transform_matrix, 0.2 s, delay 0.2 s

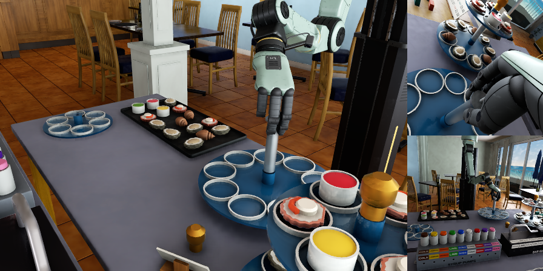R 529 385 202, 0 1 -100, 35 94 1, 17, tips 20 35 148, 30 69 150, 5 73 150, -13 49 72. Base. Camera 903 1034 517, -27 -86 -43, -96 29 1
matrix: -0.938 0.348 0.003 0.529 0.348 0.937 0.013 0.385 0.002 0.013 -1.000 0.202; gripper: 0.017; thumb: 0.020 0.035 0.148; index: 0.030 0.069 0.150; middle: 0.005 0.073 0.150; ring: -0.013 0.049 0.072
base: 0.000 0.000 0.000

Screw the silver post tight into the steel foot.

matrix: -0.628 0.778 0.005 0.530 0.778 0.628 -0.004 0.383 -0.006 0.001 -1.000 0.201; gripper: 0.002; thumb: 0.023 0.068 0.134; index: 0.027 0.049 0.142; middle: 0.006 0.052 0.140; ring: -0.013 0.050 0.068
